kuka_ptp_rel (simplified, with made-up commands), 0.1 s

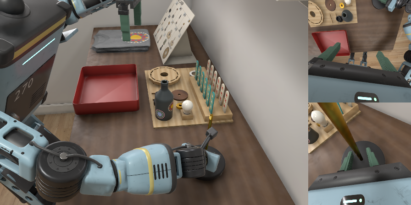R joints 98 16 -89 51 -54 41 -66, 678 -11 45, 22 75 -62, 96 -28 0, 40. L joints 137 22 -68 97 113 -115 83, 424 84 414, 0 0 -100, 0 -100 0, 110. Torso joints 397. Base. Camera 633 -608 695, -16 78 -61, 98 20 -1

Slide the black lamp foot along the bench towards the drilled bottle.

R: GRIP(0.0)
